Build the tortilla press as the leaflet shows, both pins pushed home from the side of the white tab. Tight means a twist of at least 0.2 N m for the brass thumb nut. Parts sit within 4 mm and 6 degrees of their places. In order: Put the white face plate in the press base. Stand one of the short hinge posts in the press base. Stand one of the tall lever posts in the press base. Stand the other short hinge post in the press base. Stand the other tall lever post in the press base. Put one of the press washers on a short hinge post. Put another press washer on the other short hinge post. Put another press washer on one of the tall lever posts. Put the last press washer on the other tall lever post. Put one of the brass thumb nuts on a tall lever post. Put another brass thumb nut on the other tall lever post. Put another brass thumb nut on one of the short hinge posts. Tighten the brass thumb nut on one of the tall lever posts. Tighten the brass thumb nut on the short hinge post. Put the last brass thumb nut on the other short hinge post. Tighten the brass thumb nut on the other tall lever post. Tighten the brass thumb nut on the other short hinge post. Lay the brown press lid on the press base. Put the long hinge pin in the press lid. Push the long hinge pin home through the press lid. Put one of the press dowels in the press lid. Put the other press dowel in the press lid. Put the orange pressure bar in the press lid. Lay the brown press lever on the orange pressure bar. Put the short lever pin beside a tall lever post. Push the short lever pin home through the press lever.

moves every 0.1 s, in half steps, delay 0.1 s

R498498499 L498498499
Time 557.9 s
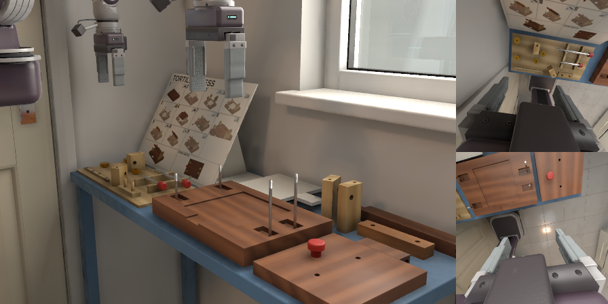C514 R498529454501600500557500418094e449423459 L425541597500600500557500418094e392429570

B501497500
B503488500
B506477501
B509466501
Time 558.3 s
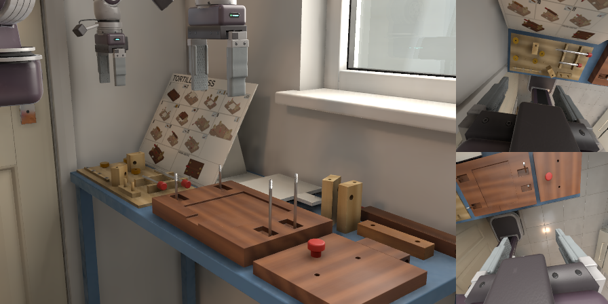C514 R501529452501600500557499418094e453424455 L428541594501600499557499418094e396429567

B512457501
B514449501
B515443501
B516440502
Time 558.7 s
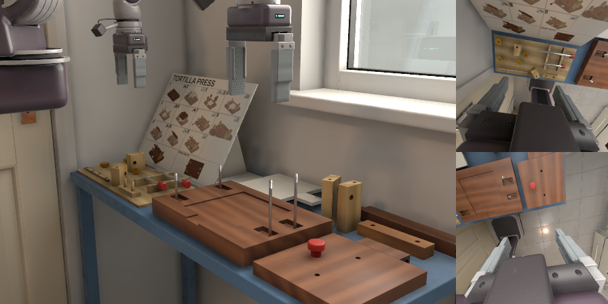C514 R520529437501600500557500418094e471424441 L446541579500600500557500418094e413429552

B516439502
B516439501
B515443501
B514448501
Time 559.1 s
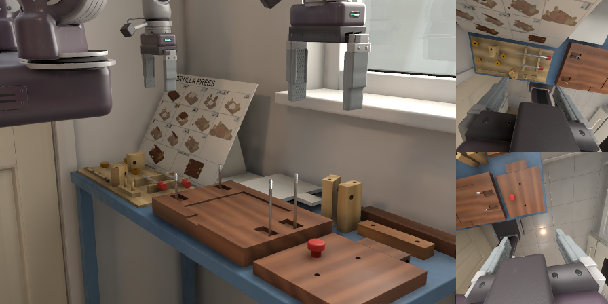C514 R541530419500600500557500418094e492424424 L467541561500600500558500418094e433429535

B512455501
B510464501
B507475501
B504486501
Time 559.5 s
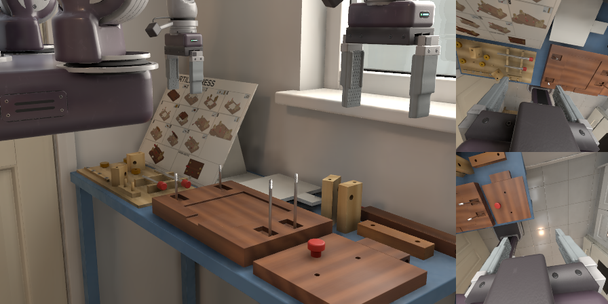C514 R555530409500600500558500418094e505423413 L480541550500600500558500419094e446429524

hold
hold
hold
hold
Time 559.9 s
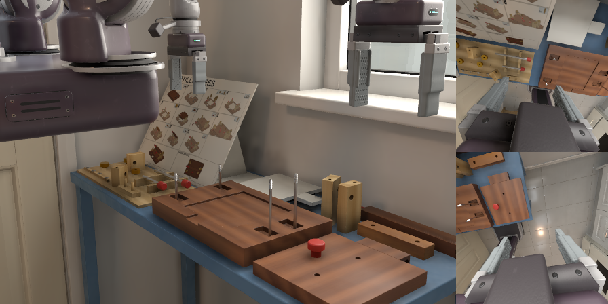C514 R555529409501600500558500418094e506423412 L480541551501600500558500419094e447429523

hold
hold
hold
hold
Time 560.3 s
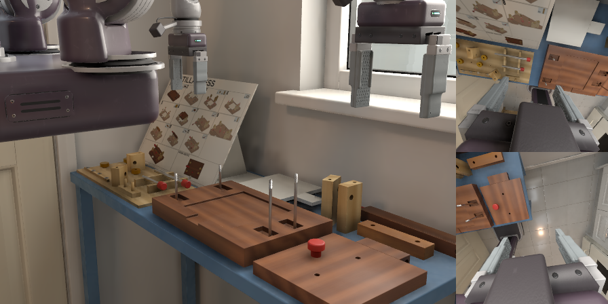C514 R555530408500600500558500418094e506424412 L480541550500600500558500419094e447429523

hold
R498506499e502510501 L498508499e500510500
R498522499e502524501 L498522499e500524500
R498538499e502538501 L498538499e502538501
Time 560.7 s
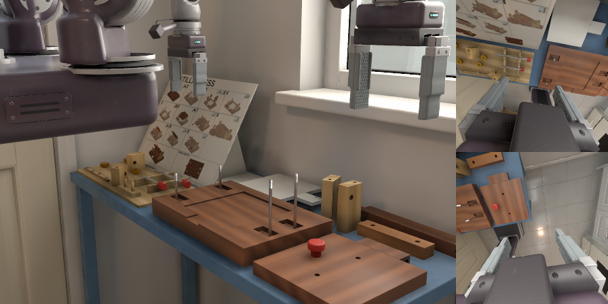C514 R555532408500600500558500418094e506426412 L480543550500600500558500419094e447431523

R498548499e504546500 L498548499e503546503
R497552501e506548500 L498552499e505548504
R497544501e502544501 L497544501e501544503
R498536499e497540501 L496536500e498540499
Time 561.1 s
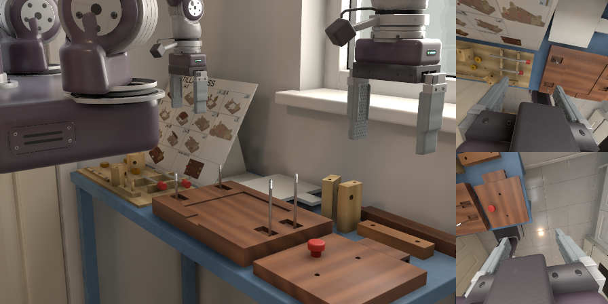C514 R555543409500600500558500418094e507436412 L480554550500600500558500419094e448442524

R496524499e491536501 L496526499e493534495
L498510499
hold
hold
